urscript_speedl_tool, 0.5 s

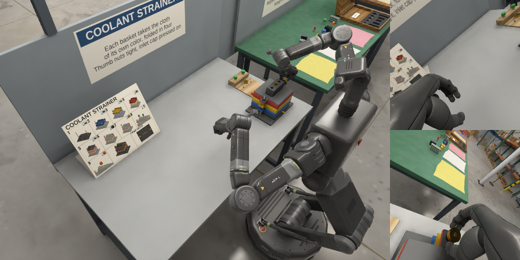R 523 1030 1299, 0 100 0, 84 0 55, 27, tips 15 26 124, 23 68 125, 6 68 125, -10 43 56, -22 42 51. L 148 1026 875, 7 100 6, 60 0 -80, 28, tips 15 -25 124, 24 -68 125, 6 -69 125, -10 -40 66, -22 -39 59. Base. Camera 1188, 0 75 66, 100 0 0

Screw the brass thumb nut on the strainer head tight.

speedl(in_tool([0.000, 0.000, -0.010, 0.00, 0.00, -0.63]), a=5) # right
rq_move(180) # right
set_thumb([0.000, -0.002, 0.000]) # right
set_index([0.000, -0.002, 0.000]) # right
set_middle([0.000, 0.000, 0.000]) # right
set_ring([0.000, -0.001, 0.002]) # right
set_little([0.000, 0.000, 0.000]) # right
speedl(in_tool([0.000, 0.000, 0.000, 0.00, 0.00, 0.00]), a=5) # left
rq_move(179) # left
set_thumb([0.000, 0.000, 0.000]) # left
set_index([0.000, 0.000, 0.000]) # left
set_middle([0.000, 0.000, 0.000]) # left
set_ring([0.000, 0.000, 0.000]) # left
set_little([0.000, 0.000, 0.000]) # left
set_base([0.000, 0.000, 0.000])
